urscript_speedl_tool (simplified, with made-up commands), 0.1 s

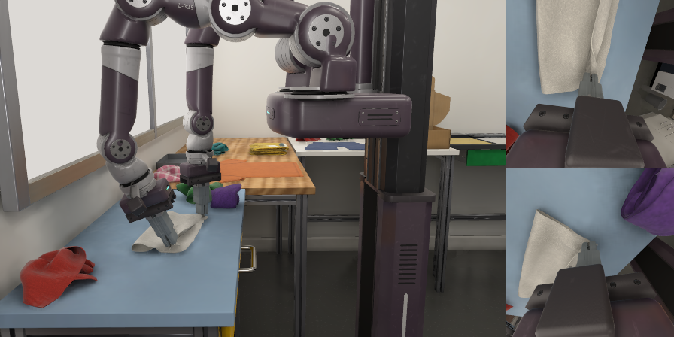R -135 312 1062, 1 100 1, 80 -1 60, 2. L -177 310 845, 35 90 24, 94 -34 -9, 2. Base. Camera 1136, 0 19 98, 100 1 0

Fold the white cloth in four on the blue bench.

right: speedl(in_tool([-0.004, 0.002, 0.009, 0.00, 0.00, 0.00]), a=5)
right: rq_move(248)
left: speedl(in_tool([-0.004, 0.003, 0.017, 0.25, -0.12, 0.02]), a=5)
left: rq_move(246)
set_base([0.000, 0.000, 0.00])
